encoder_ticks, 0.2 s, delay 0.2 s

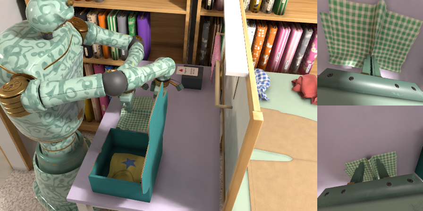R joints 108 -15 -115 56 -90 90 37, 502 103 85, -12 -1 -99, 0 -100 1, 35. L joints 73 34 -84 128 103 -119 131, 361 105 28, 3 0 -100, 1 -100 0, 2. Torso joints 249. Base. Camera 663 -865 944, -12 74 -66, 99 16 0
3279,1880,743,2680,1028,3076,2470,35,2874,2437,1097,3504,3224,698,3542,2,249,0,0,2048

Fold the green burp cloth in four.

3279,1880,743,2680,1028,3076,2470,35,2878,2437,1079,3538,3224,695,3583,2,249,0,0,2048
